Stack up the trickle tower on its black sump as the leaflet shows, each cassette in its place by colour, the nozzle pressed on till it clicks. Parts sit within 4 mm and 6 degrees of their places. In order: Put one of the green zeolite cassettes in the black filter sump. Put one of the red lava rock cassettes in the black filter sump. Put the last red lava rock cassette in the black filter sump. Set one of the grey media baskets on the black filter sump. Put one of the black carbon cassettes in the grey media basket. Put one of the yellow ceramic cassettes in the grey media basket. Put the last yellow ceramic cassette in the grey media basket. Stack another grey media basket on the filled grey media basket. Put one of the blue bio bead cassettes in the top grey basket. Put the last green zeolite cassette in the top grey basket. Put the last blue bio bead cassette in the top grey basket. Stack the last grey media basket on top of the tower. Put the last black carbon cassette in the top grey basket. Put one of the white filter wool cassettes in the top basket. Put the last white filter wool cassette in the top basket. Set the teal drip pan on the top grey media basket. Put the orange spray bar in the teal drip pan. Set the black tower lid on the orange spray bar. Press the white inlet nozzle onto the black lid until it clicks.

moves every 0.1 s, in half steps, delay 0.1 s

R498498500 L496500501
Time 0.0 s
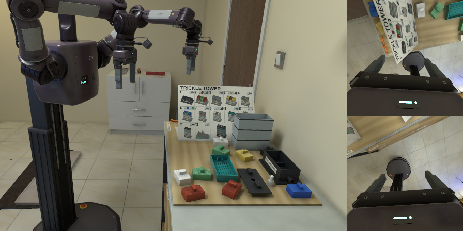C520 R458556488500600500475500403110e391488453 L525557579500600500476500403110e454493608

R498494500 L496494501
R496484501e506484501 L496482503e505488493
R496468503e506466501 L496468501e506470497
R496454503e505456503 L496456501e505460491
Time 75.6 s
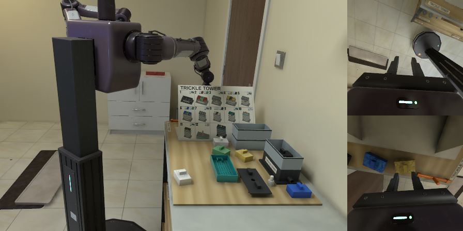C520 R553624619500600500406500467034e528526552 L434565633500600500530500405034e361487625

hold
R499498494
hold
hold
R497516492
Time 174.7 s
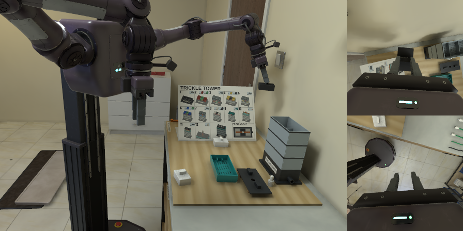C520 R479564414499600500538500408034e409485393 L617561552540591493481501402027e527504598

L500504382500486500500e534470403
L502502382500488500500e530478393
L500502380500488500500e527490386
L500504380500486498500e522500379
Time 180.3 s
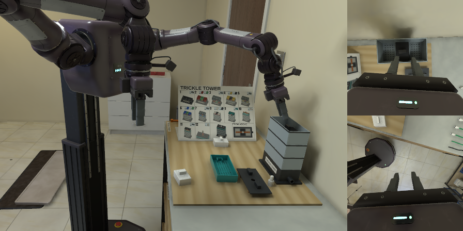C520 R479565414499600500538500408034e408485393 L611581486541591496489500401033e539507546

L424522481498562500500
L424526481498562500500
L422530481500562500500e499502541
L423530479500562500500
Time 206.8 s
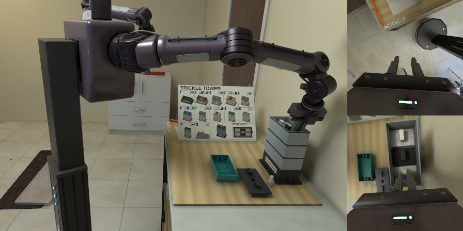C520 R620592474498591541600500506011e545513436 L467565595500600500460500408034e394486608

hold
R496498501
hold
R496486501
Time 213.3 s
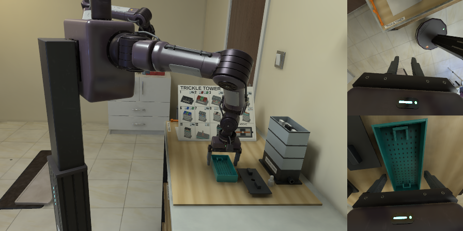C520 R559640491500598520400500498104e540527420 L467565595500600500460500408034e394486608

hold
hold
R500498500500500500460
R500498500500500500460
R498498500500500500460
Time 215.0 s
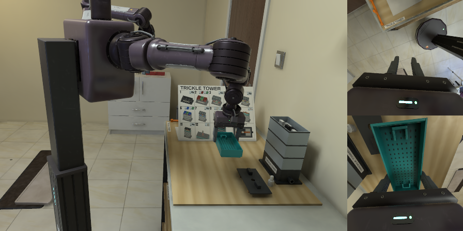C520 R560609491500598520400500498080e535519411 L467565595500600500460500408034e394486608

R556412505
R572420506498498500500
R586432506
R594442506500498500500
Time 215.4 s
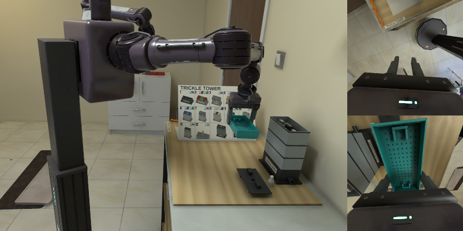C520 R574590492499598520400500497080e536513414 L467565595500600500460500408034e394486608

R598450506500496498500e522456569
R598456506
R586464506
R568478505500500498500
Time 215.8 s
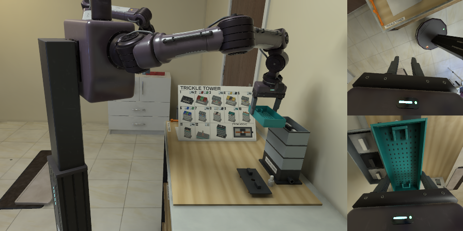C520 R596580494499598520400500495080e541505429 L467565595500600500460500408034e394486608

R545492500
R522504498
R508504499
R502502498
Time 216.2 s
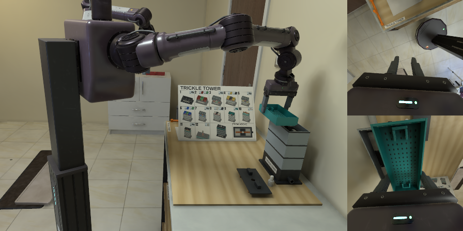C520 R606579495499598520400500495080e543504439 L467565595500600500460500408034e394486608

R498500498
hold
hold
hold
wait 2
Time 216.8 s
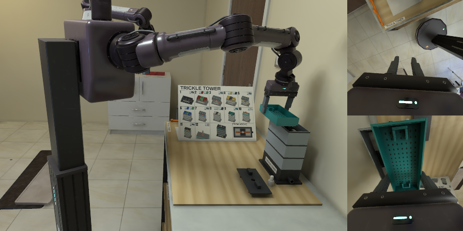C520 R606579495499598520400500495080e544504440 L467565595500600500460500408034e394486608

hold
R494498499
hold
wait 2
R514502498499498504500
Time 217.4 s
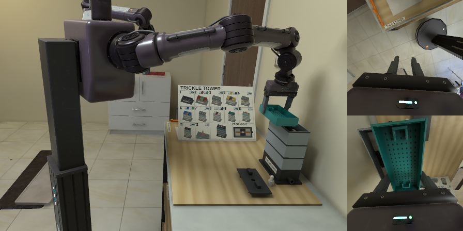C520 R606580495499598520400500495080e544504440 L467565595500600500460500408034e394486608

R532506497497498509500
R538506500495500507500e505516625
R537506502495502505500e496530631
R525496504498500500500e491536599
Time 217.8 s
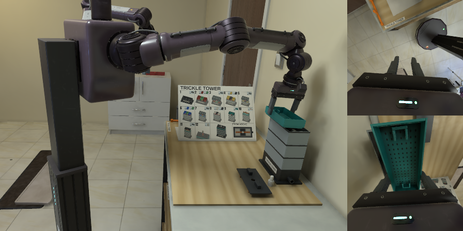C520 R613581494493598518400494495080e545506456 L467565595500600500460500408034e394486608

R507490505500498498500
hold
hold
hold
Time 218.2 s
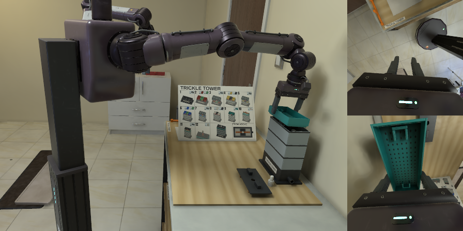C520 R616581495493598517400494494080e544510468 L467565596500600500460500408034e394486608

hold
hold
hold
hold
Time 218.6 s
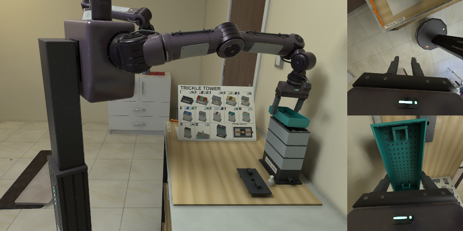C520 R616581495493598517400494494080e544510468 L467565595500600500460500408034e394486608

R489496498
hold
hold
hold
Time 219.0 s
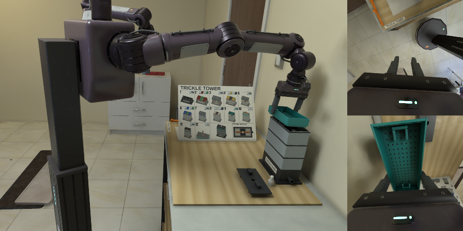C520 R616581495493598517400494494080e544510468 L467565595500600500460500408034e394486608

R493500497
R491500495
R481498495502502498500e504490467
R471494495e506474430
R462490494503500495500
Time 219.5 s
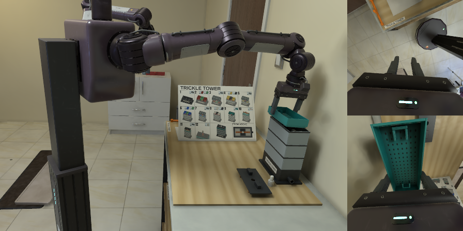C520 R615581495494598517400495495080e544509464 L467565596500600500460500408034e394486608

R459494495503500493500
R463496498503500493500
R470498501501500496500
R480498503502500498500
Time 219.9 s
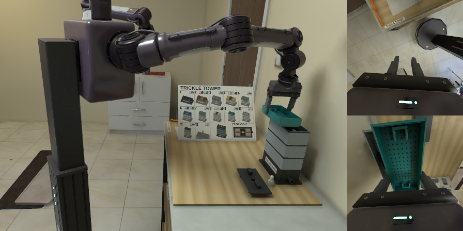C520 R608580494499598519400500495080e544505443 L467565595500600500460500408034e394486608

R488498502
hold
hold
hold
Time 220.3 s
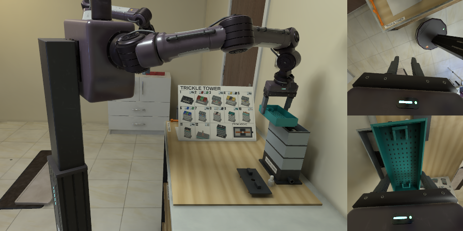C520 R605580494500598520400501495080e543505438 L467565596500600500460500408034e394486608

hold
hold
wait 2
R498498500
R500498500
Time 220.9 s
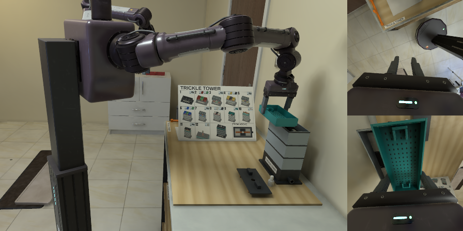C520 R605580494500598520400501495080e543505438 L467565595500600500460500408034e394486608

hold
hold
R514500500496498503500
R532504499495498507500
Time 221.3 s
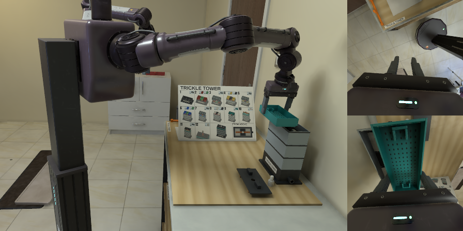C520 R606580494499598520400500495080e544505439 L467565595500600500460500408034e394486608

R539506503495500509500e505514625
R537506504497502507500e497522624
R526494508498500500500e493526590
R507490505500498498500e495516541
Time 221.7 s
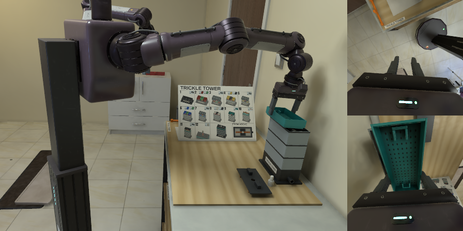C520 R614582495493598517400494495080e544507462 L467565596500600500460500408034e394486608

hold
hold
hold
hold
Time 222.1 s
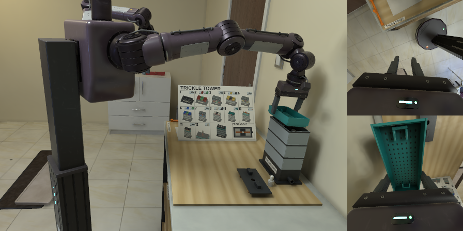C520 R616580496494598517400495494080e544508466 L466565595500600500460500408034e393486608

hold
hold
hold
R489496496
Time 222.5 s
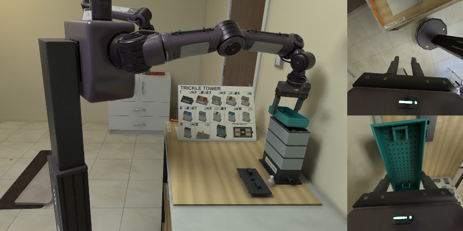C520 R616581496494598517400494494080e544509467 L467565596500600500460500408034e394486608

hold
hold
hold
hold
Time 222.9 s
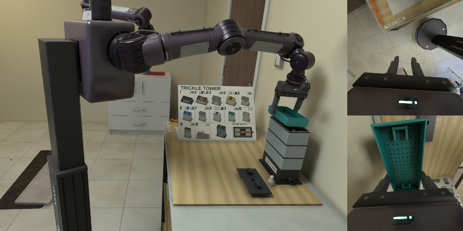C520 R616581495494598517400494494080e544508466 L467565595500600500460500408034e394486608

R481498495502500498500e504488465
R466496494e505476420
R460492491503502495500e501480411
R458494493503502495500e497492423
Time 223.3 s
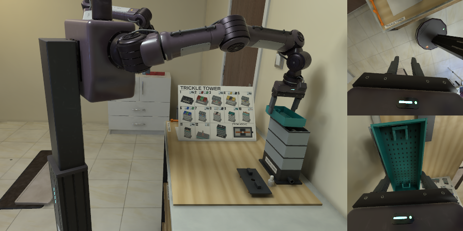C520 R612580495496598518400496494080e545505456 L467565596500600500460500408034e394486608

R465496496503500495500e495496444
R474498500503500495500
R484500503
R492498501
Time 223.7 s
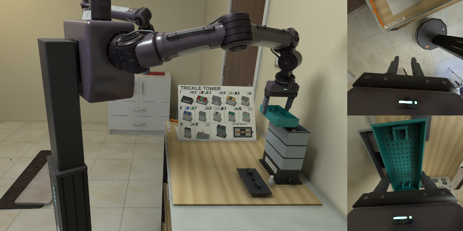C520 R606580494500598520400501495080e543503440 L467565595500600500460500408034e394486608

hold
hold
R495498497
hold
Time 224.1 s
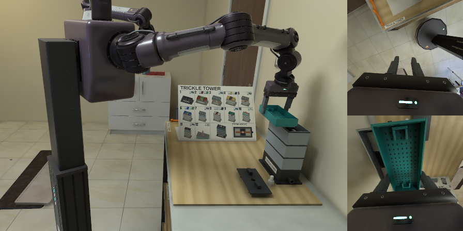C520 R605580494499598520400500495080e543503439 L467565595500600500460500408034e394486608

hold
hold
hold
hold
R498498500
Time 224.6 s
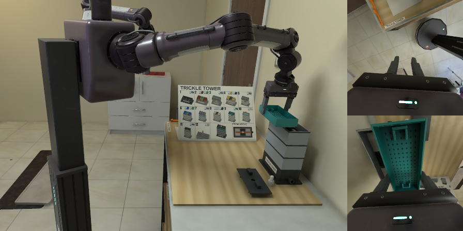C520 R605580494499598520400500495080e543503439 L467565595500600500460500408034e394486608

hold
hold
hold
R516500499496500503500
R534502498495500507500
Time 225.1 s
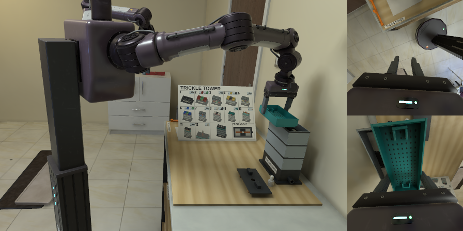C520 R606580495499598520400500495080e543503439 L467565595500600500460500408034e394486608

R541506501495500509500e506522631
R539502501495498507500
R523492506498498500500
R503488506
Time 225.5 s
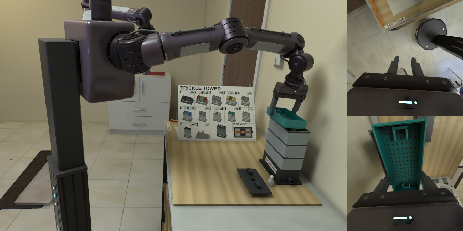C520 R615582494492598517400493495080e544508464 L467565595500600500460500408034e394486608

hold
hold
hold
hold
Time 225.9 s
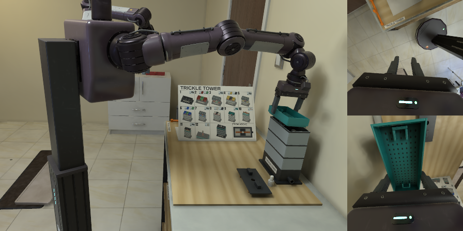C520 R616580495493598517400494494080e544508466 L466565595500600500460500408034e393486608

R494502501
R494502499
hold
R491498495
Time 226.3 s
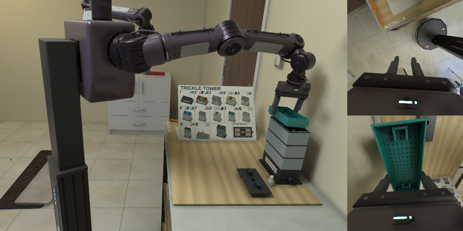C520 R616581495493598517400494495080e544509466 L467565596500600500460500408034e394486608

hold
hold
R502502498500498490500
R512502498499498482500e506490452
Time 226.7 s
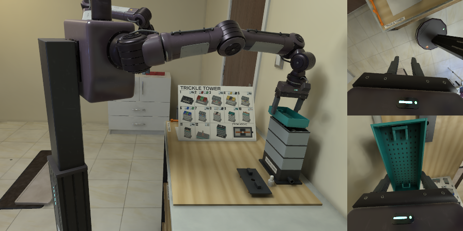C520 R616581495493598517400494495080e544509466 L467565595500600500460500408034e394486608

R512496498499500482500e503486449
R508494499502500486500
R504496499501500492500
R498498500499500496500
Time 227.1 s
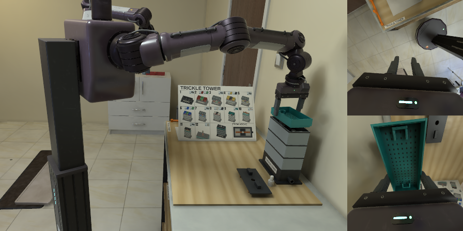C520 R619581495506598517400507494080e545506454 L467565595500600500460500408034e394486608

hold
hold
hold
hold
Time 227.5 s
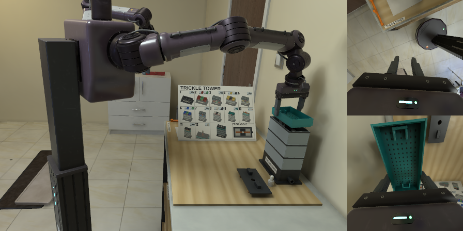C520 R620581495507598516401509494080e545505453 L467565596500600500460500408034e394486608

R493496497
R493494497
hold
hold
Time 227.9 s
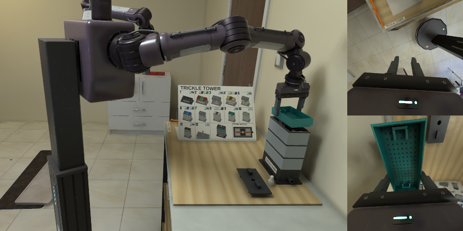C520 R619581495507598517401508494080e545505453 L467565595500600500460500408034e394486608

hold
R496504499
R498510500
R498512500
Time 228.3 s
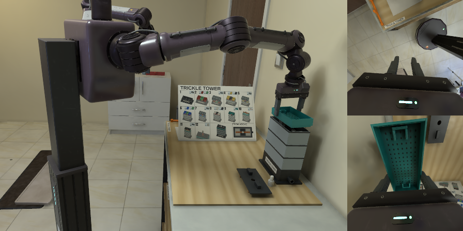C520 R619581495507598517401508494080e545505453 L467565595500600500460500408034e394486608

R496512499
R492508501502500500500
R489502504502500502500
R492504499504500510500
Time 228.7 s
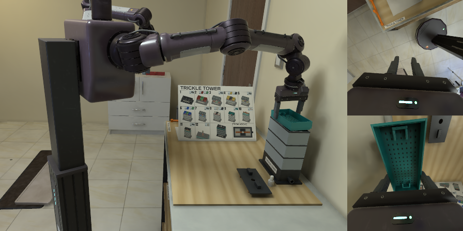C520 R619584496507598517401508493080e545507453 L467565595500600500460500408034e394486608

R496508499505500515500
R496506501504500510500
R496502501501500504500
hold
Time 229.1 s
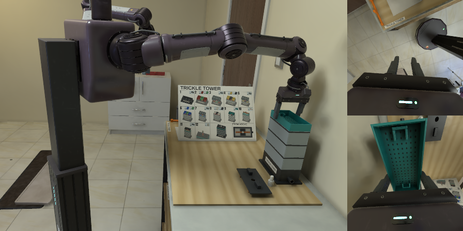C520 R619585496499598520400500494080e545511462 L467565596500600500460500408034e394486608

hold
R493502497
hold
R493502497502500500514
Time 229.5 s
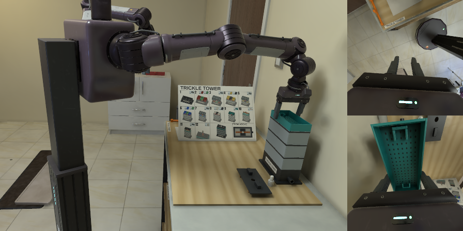C520 R619585496499598520400500494080e545512464 L467565595500600500460500408034e394486608

hold
hold
hold
R494494499 L500502500
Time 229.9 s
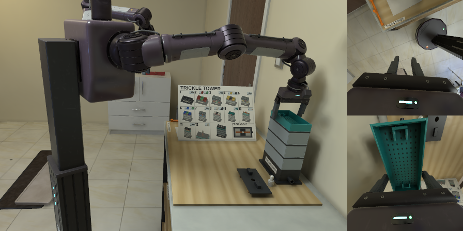C520 R619586496499598520400500494094e545511463 L467565595500600500460500408034e394486608

R494476499 L514516508500496498500
R491458497e494476503 L533536517499492496500
R479454497498500500500e495464485 L553556527497488494500
R464458494 L565568534497484492500
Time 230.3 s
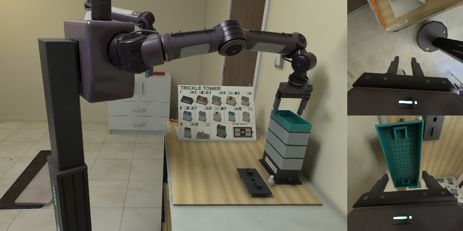C520 R619580496499598520400500494094e545508462 L472571598502600499464500407034e397487609

R444466493496500501500 L567568535498484490500
R425472490494500501500 L564566532498486490500e556540519
R409472489494500499500 L562566532500486490500e556556521
R397474491494500499500e480476418 L567570535500484490500e560566518
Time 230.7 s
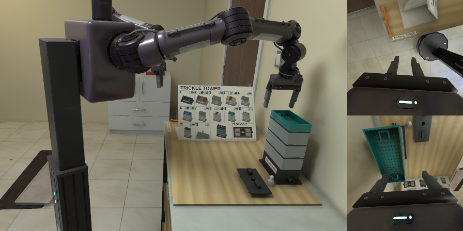C520 R606573494499599517400500494094e543499446 L488587606507600498475499403034e409493612

R387480491492500501500e476478433 L572576538498482490500e565562511
R383482492492500501500e475476447 L576580540498482490500
R383482492490500502500e474480456 L578580541500482490500
R383482490490500502500e476478468 L578580541500484488500
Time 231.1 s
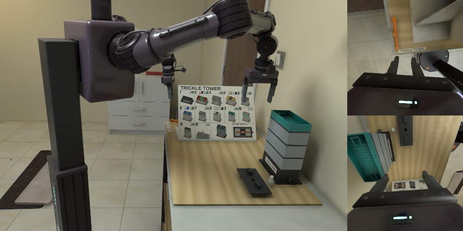C520 R582568493501599511400501494094e537494427 L504604615514599498488500401034e423505615

R383482490490500502500e475474474 L571574537500484488500
R383482490492498501500e474470480 L558566531500486490500
R384484487492500503500e479476485 L543554523501490492500
R395488490490500504500 L522540512501494496500
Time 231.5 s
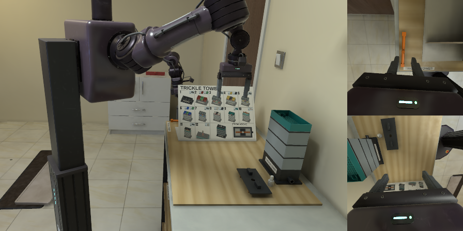C520 R557564491501600505400502493094e531489418 L519620623520598499499499400034e437516612

R415498492 L509524505502496498500
R440510494496500503500 L504508501
R467512496
R486506498
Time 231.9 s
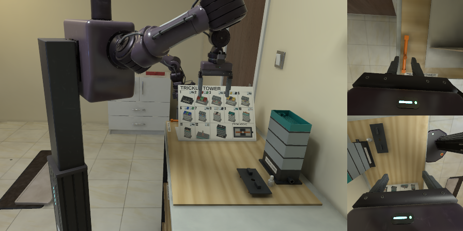C520 R541564489501600501400501494094e528489415 L521625624522598500502500400034e441521610

hold
hold
hold
hold
R498500498
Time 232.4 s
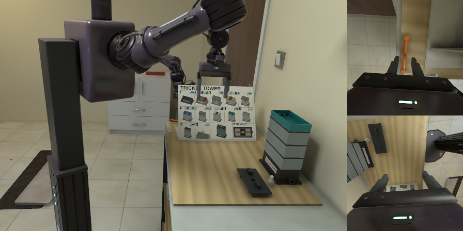C520 R540565489500600501400500494094e529489415 L521625624522598500502500400034e441521611

R500500500 L496498501
hold
L496498501
hold
hold
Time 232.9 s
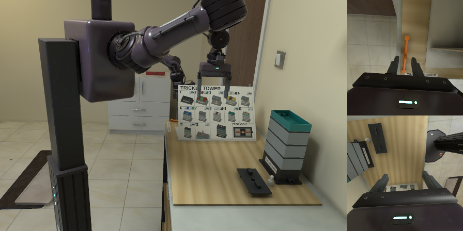C520 R541565489500600501400500494094e529489416 L521625624522598500502500400034e440521611

L498518498
L499538496
L499548496500502500500
L500548498
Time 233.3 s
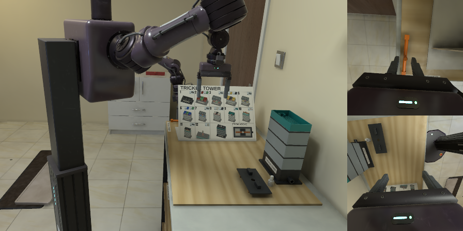C520 R541565489500600501400500494094e529489416 L521631624522598500502500400034e441523610

L496544499
L496536499
L498526498
L498516498
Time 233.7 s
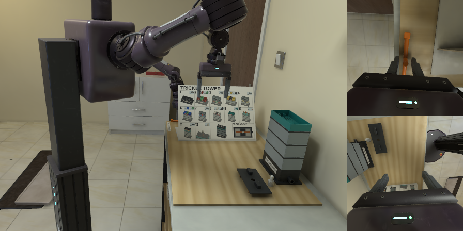C520 R541565489500600501400500494094e529489416 L521640624522598500501500400034e444530608

L498508500
hold
hold
hold
L498498498500500500466
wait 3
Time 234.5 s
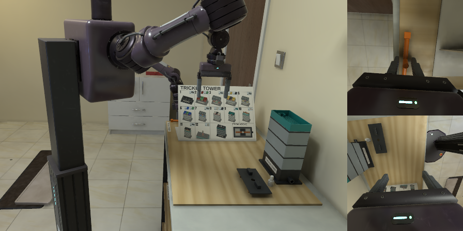C520 R541565489500600501400500494094e529489416 L521642624522598500501500400034e445532607

hold
hold
hold
hold
